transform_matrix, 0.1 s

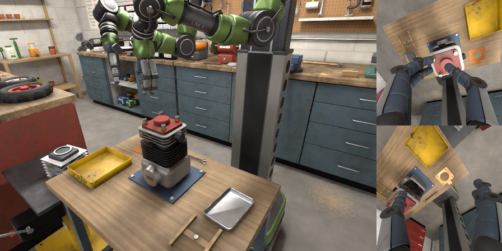R 536 -335 366, 0 0 -100, -59 -81 0, 126, tips 0 -75 146, 12 74 147, -12 74 147. L 604 -95 369, 9 4 -99, -40 -91 -8, 21, tips 0 19 145, 12 -19 146, -12 -19 146. Base. Camera 1027 395 549, -71 -56 -44, -61 79 -4
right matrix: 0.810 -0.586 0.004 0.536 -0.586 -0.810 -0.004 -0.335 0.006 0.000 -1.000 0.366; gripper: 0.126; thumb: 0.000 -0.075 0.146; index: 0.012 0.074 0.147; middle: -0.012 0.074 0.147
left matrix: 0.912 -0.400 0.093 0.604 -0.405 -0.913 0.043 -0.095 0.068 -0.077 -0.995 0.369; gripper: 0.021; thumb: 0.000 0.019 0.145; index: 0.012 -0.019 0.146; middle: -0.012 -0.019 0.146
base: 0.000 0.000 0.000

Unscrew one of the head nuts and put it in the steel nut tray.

right matrix: 0.808 -0.589 0.002 0.537 -0.589 -0.808 -0.001 -0.335 0.003 0.000 -1.000 0.366
left matrix: 0.733 -0.677 0.071 0.586 -0.676 -0.736 -0.043 -0.136 0.082 -0.016 -0.997 0.372; gripper: 0.014; thumb: 0.000 0.018 0.145; index: 0.012 -0.018 0.146; middle: -0.012 -0.018 0.146
